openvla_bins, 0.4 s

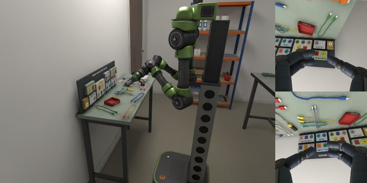R 16 -159 1607, -71 51 48, -34 36 -87, 26, tips 0 -22 129, 12 21 131, -12 21 131. L -90 -45 1328, -71 51 49, -34 36 -87, 26, tips 0 22 130, 12 -21 131, -12 -21 131. Base. Camera 1544, 0 -93 -37

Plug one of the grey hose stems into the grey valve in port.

125 128 133 127 128 128 53 128 128 128 128 128 128 128 128 128 125 127 133 127 128 128 53 128 128 128 128 128 128 128 128 128 186 76 140
